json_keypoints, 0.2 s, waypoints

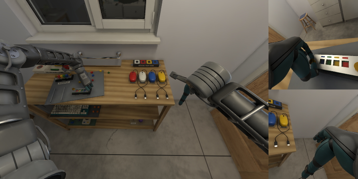R 578 39 236, 0 0 -100, 100 0 0, 96, tips 15 -12 123, 21 106 124, 4 106 125, -13 107 122. L 339 604 27, -1 0 -100, 19 98 0, 5, tips 18 -32 107, 19 -59 108, 6 -45 63, -10 -43 55. Camera 216 49 625, 46 40 -80, 66 -76 0
{"right": {"points": [578.0, 39.1, 355.9, 520.0, 39.1, 235.9, 636.0, 39.2, 235.9], "thumb": [14.9, -12.0, 123.1], "index": [21.1, 105.6, 124.2], "middle": [3.9, 106.3, 125.3], "ring": [-12.5, 106.7, 121.6]}, "left": {"points": [339.3, 604.4, 147.0, 340.8, 616.6, 27.0, 336.2, 592.1, 27.0], "thumb": [18.3, -32.2, 106.8], "index": [19.2, -59.2, 108.1], "middle": [6.4, -45.0, 62.9], "ring": [-10.0, -42.8, 55.5]}}

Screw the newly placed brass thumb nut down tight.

{"right": {"points": [578.3, 39.1, 356.0, 520.3, 39.3, 236.0, 636.3, 39.0, 236.0]}, "left": {"points": [340.3, 604.9, 148.9, 339.8, 615.5, 28.9, 339.3, 593.9, 28.9], "thumb": [18.2, -33.2, 105.8], "index": [19.2, -56.7, 107.1], "middle": [6.4, -44.7, 63.0], "ring": [-10.0, -42.5, 55.8]}}
